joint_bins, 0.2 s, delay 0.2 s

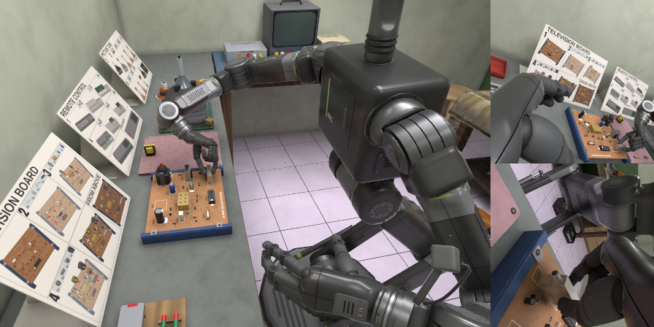R joints 73 40 -84 74 126 -98 -161, 417 -166 54, -4 61 -79, -100 -2 4, 6, tips 15 33 125, 15 63 126, 7 44 66, -10 41 59, -22 40 54. L joints -22 37 61 122 122 -78 29, 277 351 281, 9 -96 -27, -99 -8 -7, 96, tips 15 12 123, 21 -106 124, 4 -106 125, -13 -107 122, -28 -104 102. Torso joints 264. Base. Camera 414 658 685, -11 -79 -60, -99 15 -1

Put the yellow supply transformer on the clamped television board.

131 131 131 131 132 125 133 81 128 124 129 128 133 128 128 128 129 128 128 129 128 128 129 128 128 128 128 128 128 128 255 128 128 128 128 128 128 128 128 128 128 128 128 128 128 128 128 128 128 128
